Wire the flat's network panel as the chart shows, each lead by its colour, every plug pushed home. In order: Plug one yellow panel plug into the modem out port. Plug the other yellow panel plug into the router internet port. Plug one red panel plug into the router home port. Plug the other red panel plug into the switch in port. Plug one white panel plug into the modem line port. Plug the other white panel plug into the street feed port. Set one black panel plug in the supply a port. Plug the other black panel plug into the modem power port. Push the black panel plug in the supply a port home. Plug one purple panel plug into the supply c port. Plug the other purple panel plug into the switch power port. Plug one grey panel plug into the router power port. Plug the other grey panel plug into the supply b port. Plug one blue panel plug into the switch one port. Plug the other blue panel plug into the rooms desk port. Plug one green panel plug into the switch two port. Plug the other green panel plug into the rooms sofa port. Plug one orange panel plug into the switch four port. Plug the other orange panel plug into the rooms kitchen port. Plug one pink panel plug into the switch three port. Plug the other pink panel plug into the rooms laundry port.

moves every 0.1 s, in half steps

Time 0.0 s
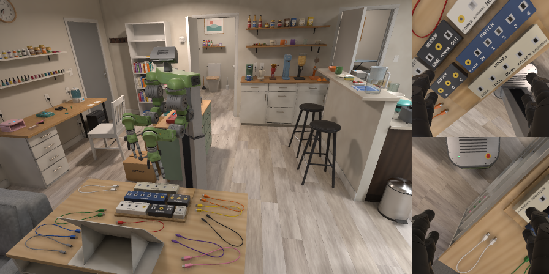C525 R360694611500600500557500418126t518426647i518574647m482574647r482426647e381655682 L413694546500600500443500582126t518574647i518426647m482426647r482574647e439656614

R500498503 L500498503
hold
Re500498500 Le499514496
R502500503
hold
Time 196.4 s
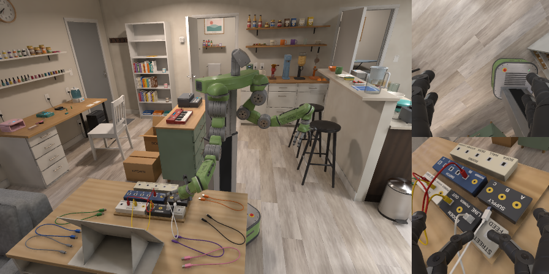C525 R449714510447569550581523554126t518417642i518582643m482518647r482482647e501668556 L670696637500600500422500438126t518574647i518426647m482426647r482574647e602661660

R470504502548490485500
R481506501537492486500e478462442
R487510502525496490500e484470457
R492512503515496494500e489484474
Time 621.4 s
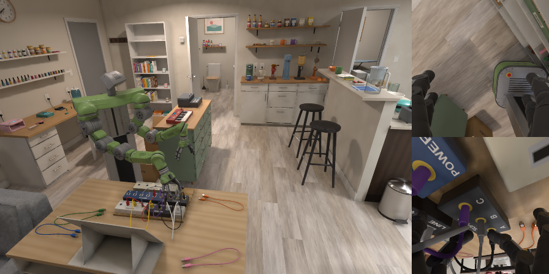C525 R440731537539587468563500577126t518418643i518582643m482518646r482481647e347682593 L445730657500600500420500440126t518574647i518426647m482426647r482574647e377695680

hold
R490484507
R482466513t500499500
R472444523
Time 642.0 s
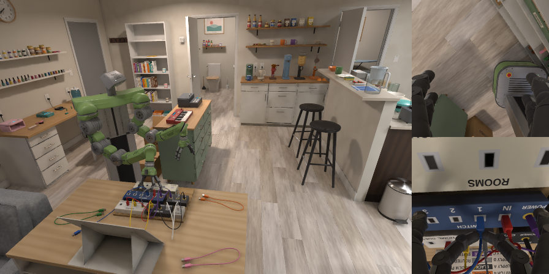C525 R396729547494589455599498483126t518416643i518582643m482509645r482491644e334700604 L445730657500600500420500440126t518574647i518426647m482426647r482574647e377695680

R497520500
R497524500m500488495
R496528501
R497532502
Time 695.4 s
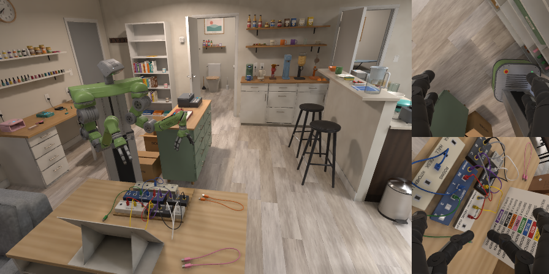C525 R371675545537583459528448419126t518416643i518582643m482518647r482482647e305675608 L445708657500600500420500440126t518574647i518426647m482426647r482574647e377672680

R448518431531564478500e492494471
R450530430530566481500e495496472
R450536430528568485500e496496471
R452542433527568486500e499496471
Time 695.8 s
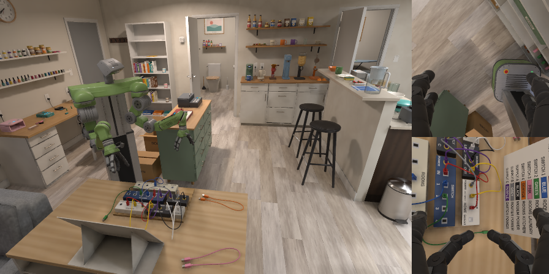C525 R361680531531587463481467407126t518416643i518582643m482518647r482482647e304673602 L445708657500600500420500440126t518574647i518426647m482426647r482574647e377672681

R453544435525568487500e497492472 Le500502500
R455548437523570488500
R455550441520572490500
R458552444519572492500
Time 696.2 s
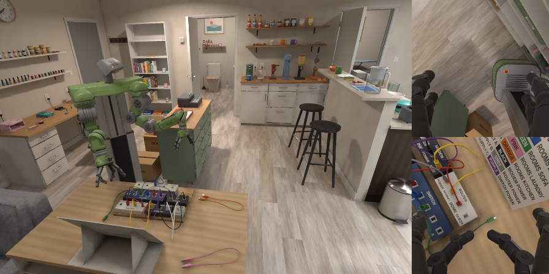C525 R351690518521592466436486425126t518416643i518582643m482518647r482482647e304671596 L445708657500600500420500439126t518574647i518426647m482426647r482574647e377672681

R461550449519572492500
R463548452517572493500
R465548458515572497500
R470542465512568496500
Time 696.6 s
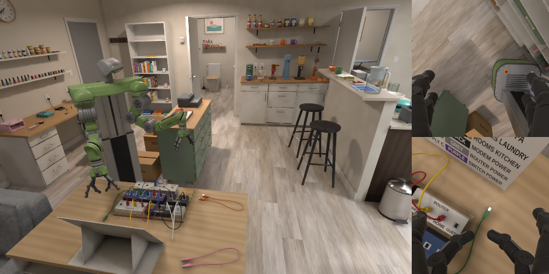C525 R343701507509595471406498465126t518416643i518582643m482518647r482482647e305668590 L445708657500600500420500440126t518574647i518426647m482426647r482574647e377672681

R476536473510562497500
R482526481506550498500
R485522489504540499500
R489520491502526499500
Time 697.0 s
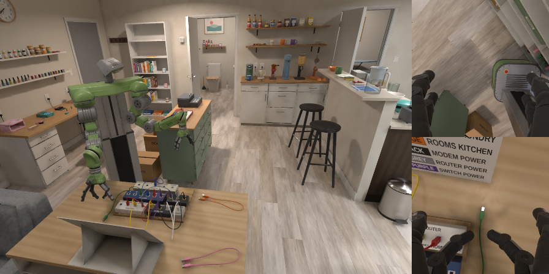C525 R339707503500597475400500502126t518416643i518582643m482518647r482482647e306666585 L445708657500600500420500440126t518574647i518426647m482426647r482574647e377672681

R491520494500514500500
R495512496
hold
R500498503500500500500
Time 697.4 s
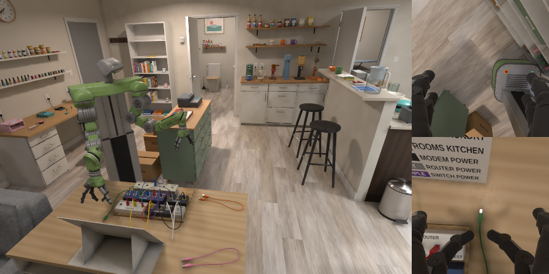C525 R338710501498597476400500509126t518416643i518582643m482518647r482482647e306667584 L445708657500600500420500440126t518574647i518426647m482426647r482574647e377672681

R500500503
hold
Re500504497 L498500501e502504499
R498506501e502512499 L498508501e502512499
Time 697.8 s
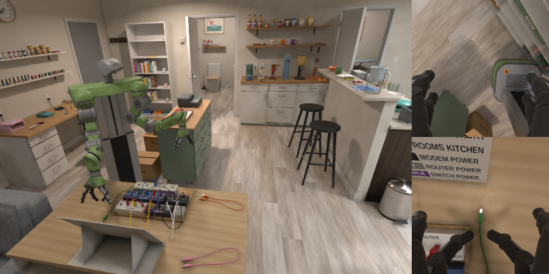C525 R338711502498597476400500509126t518416643i518582643m482518647r482482647e306667584 L445708657500600500420500440126t518574647i518426647m482426647r482574647e377672681

R498522501e502526499 L498524501e502526499
R498540501e500538500 L498540501e502540499
R500554503e500548500 L498552501e500552500
R500554503e500550500 L498552501e500552500
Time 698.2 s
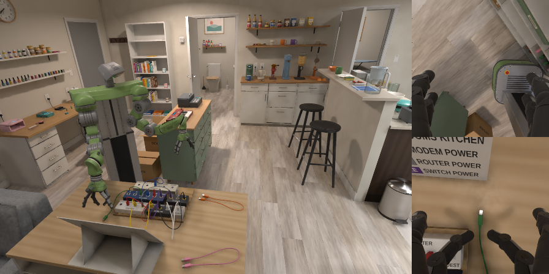C525 R338720502498597476400500509126t518416643i518582643m482518647r482482647e306674584 L445717657500600500420500439126t518574647i518426647m482426647r482574647e377680681

R498548501e500548500 L498550501e502550499
R498544501e500546500 L498546501e502548499
R498542501e502546499 L498542501e502544499
R498532501e500542497 L498534501e502536499
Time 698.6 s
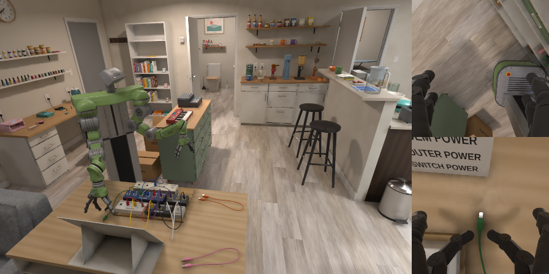C525 R338729502498597476400500509126t518416643i518582643m482518647r482482647e306684584 L445727657500600500420500439126t518574647i518426647m482426647r482574647e377690681

R498516501e500526497 L498518501e502522499
hold
hold
L500500503
hold
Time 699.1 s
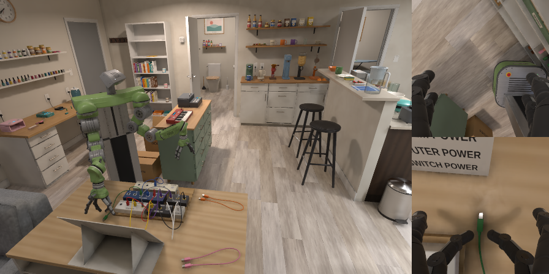C525 R338730502498597476400500509126t518416643i518582643m482518647r482482647e306687584 L445728657500600500420500440126t518574647i518426647m482426647r482574647e377693680

hold
R500510503497504500500
R500520507494508499500
R500534510493512500500
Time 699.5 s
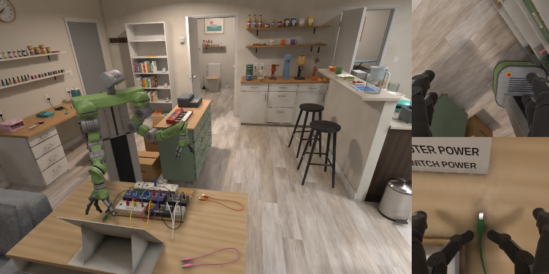C525 R338733502497596474401501512126t518416643i518582643m482518647r482482647e306689586 L445728657500600500420500440126t518574647i518426647m482426647r482574647e377693680

R500544510491514501500
R500546507492512503500
R501538504
R501526502
